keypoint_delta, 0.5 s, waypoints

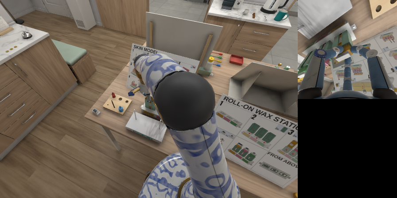R -1 580 439, 8 99 15, -10 -14 98, 23, tips 0 -20 147, 16 8 146, -17 11 147. Base. Camera 731, 0 81 58, 100 0 0

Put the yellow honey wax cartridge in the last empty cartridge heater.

R500501500501502488498499512t500492499i506504500m493504499 B500500500
